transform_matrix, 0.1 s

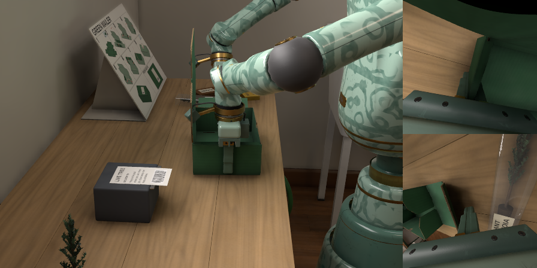R 434 -288 828, 0 49 -87, 1 -87 -49, 0. L 429 117 823, 0 0 -100, 0 -100 0, 9. Base. Camera 483 1293 1391, 1 -92 -38, -100 -1 0
right matrix: 1.000 0.008 0.001 0.434 0.006 -0.874 0.486 -0.288 0.005 -0.486 -0.874 0.828; gripper: 0.000
left matrix: 1.000 -0.003 -0.003 0.429 -0.003 -1.000 -0.001 0.117 -0.003 0.002 -1.000 0.823; gripper: 0.009
base: 0.000 0.000 0.000

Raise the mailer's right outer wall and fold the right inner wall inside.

right matrix: 1.000 0.008 0.001 0.434 0.006 -0.867 0.498 -0.277 0.005 -0.498 -0.867 0.827
left matrix: 1.000 -0.003 -0.002 0.429 -0.003 -1.000 -0.005 0.117 -0.002 0.005 -1.000 0.823; gripper: 0.005
